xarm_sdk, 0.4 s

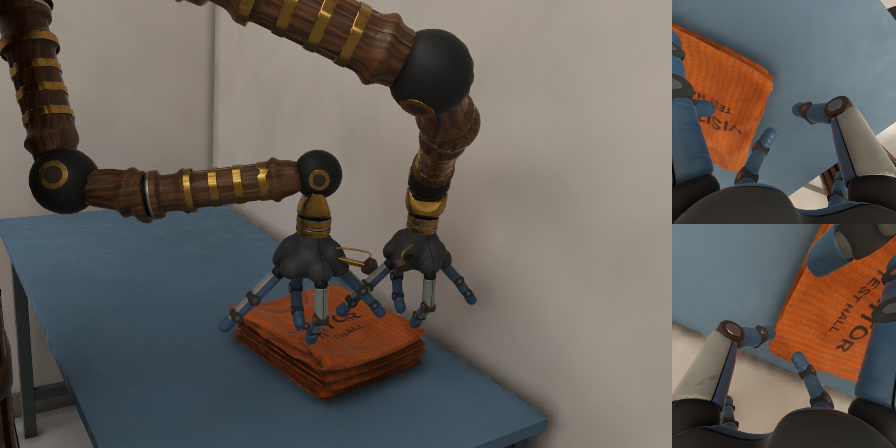R 701 -208 939, 1 6 -100, 23 97 6, 40, tips 0 -30 179, 146 0 157, 0 30 179, -146 0 158. L 454 -209 960, -1 1 -100, -23 -97 -1, 40, tips 0 30 179, 146 0 157, 0 -30 179, -146 0 157. Base. Camera -144 -1100 1489, 56 77 -30, 82 -57 7
right.set_servo_cartesian([700.9, -208.0, 939.2, 176.5, -0.5, 166.5])
right.set_gripper_position(176)
right.move_thumb(0.0, -30.1, 179.2)
right.move_index(146.1, 0.0, 157.4)
right.move_middle(0.4, 29.8, 178.7)
right.move_ring(-145.6, 0.0, 157.6)
left.set_servo_cartesian([453.9, -208.5, 960.4, -179.3, 0.5, -13.3])
left.set_gripper_position(174)
left.move_thumb(0.0, 29.9, 178.6)
left.move_index(145.8, 0.0, 157.5)
left.move_middle(0.1, -29.6, 178.9)
left.move_ring(-146.2, -0.1, 157.4)
base.move(0.0, 0.0, 0.0)

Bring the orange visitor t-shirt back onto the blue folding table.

right.set_servo_cartesian([700.6, -208.5, 932.9, 176.9, -0.5, 167.0])
right.set_gripper_position(175)
right.move_index(146.1, 0.0, 157.3)
right.move_middle(0.4, 29.9, 179.5)
left.set_servo_cartesian([490.0, -221.1, 951.6, -178.4, 0.1, -13.2])
left.set_gripper_position(173)
left.move_index(146.1, 0.0, 157.2)
left.move_middle(0.1, -30.0, 178.9)
base.move(0.1, 0.2, 0.0)
